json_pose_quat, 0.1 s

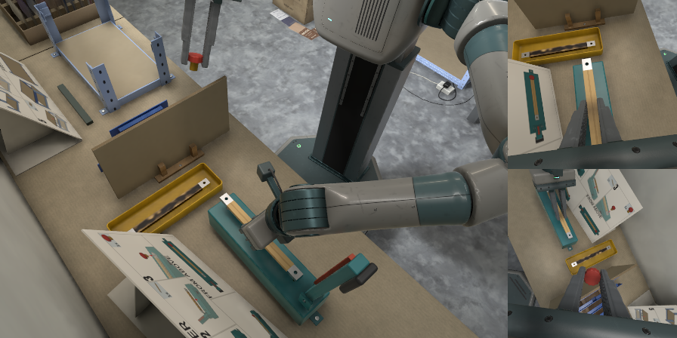R 567 -118 377, 45 11 -89, 69 -68 26, 28. L 668 115 120, -8 -45 -89, -98 18 0, 19. Base. Camera 962 344 862, -45 -35 -82, -64 77 2
{"right": {"position": [0.567, -0.118, 0.377], "rotation": [0.043, 0.885, 0.400, 0.235], "gripper": 0.028}, "left": {"position": [0.668, 0.115, 0.120], "rotation": [0.181, 0.624, -0.745, 0.151], "gripper": 0.019}, "base": [0.000, 0.000, 0.000]}

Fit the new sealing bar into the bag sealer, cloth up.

{"right": {"gripper": 0.000}, "left": {"position": [0.669, 0.117, 0.116], "rotation": [0.178, 0.625, -0.746, 0.148], "gripper": 0.000}}
